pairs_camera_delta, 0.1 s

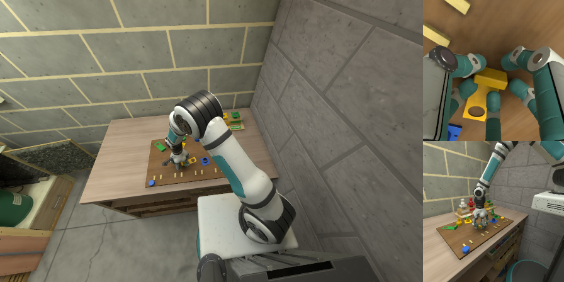R -196 145 933, 0 58 81, 18 -80 57, 38, tips 0 -27 146, 26 -9 146, 16 22 146, -16 22 147, -26 -9 146. Base. Head -7 54. Camera 876, 0 -58 -81

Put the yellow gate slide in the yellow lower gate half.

position x=+0 y=+0 z=+0 grip=-6 thumb thumb_x=+0 thumb_y=+4 thumb_z=+0 index index_x=-3 index_y=+1 index_z=+0 middle middle_x=-2 middle_y=-2 middle_z=+0 ring ring_x=+3 ring_y=-4 ring_z=+0 little little_x=+3 little_y=+2 little_z=+0 | base forward=+0 left=+0 turn_left=+0.0
